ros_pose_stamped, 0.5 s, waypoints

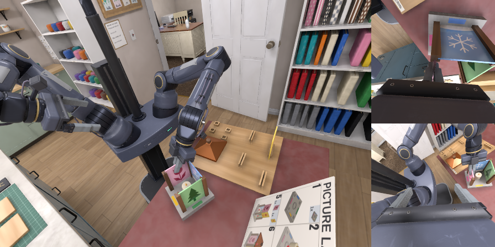R 256 -240 402, -10 74 -66, 94 -15 -31, 110. L 446 -108 127, -11 -47 -88, 97 -23 0, 3. Base. Camera 815 -277 663, -63 45 -63, 69 70 -18
right_pose: {position: {x: 0.2556, y: -0.2398, z: 0.4019}, orientation: {x: -0.733, y: -0.541, z: -0.198, w: 0.360}}
right_gripper: {position: 0.1100}
left_pose: {position: {x: 0.4457, y: -0.1082, z: 0.1267}, orientation: {x: 0.761, y: 0.600, z: -0.196, w: 0.153}}
left_gripper: {position: 0.0032}
base: {forward: 0.0000, left: 0.0000, turn_left: 0.000}

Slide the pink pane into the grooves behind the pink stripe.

right_pose: {position: {x: 0.2555, y: -0.2398, z: 0.4018}, orientation: {x: -0.733, y: -0.542, z: -0.198, w: 0.360}}
left_pose: {position: {x: 0.4456, y: -0.1074, z: 0.1199}, orientation: {x: 0.761, y: 0.600, z: -0.195, w: 0.153}}
left_gripper: {position: 0.0002}
